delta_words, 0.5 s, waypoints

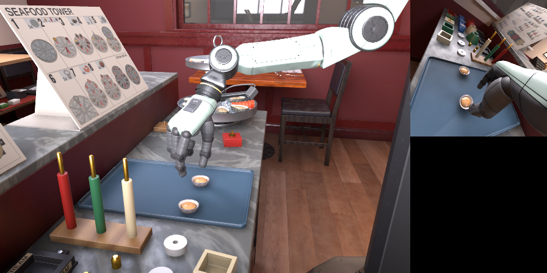R -29 345 700, -3 100 -2, -68 -3 -74, 30, tips 19 22 149, 20 90 150, 8 53 89, -13 48 80. Base. Camera 404, 0 36 93, 100 0 0

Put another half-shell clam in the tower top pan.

R right 17 down 29 away 3 tipaway 0t500500500i500499500m500500500r500501499 B500500500
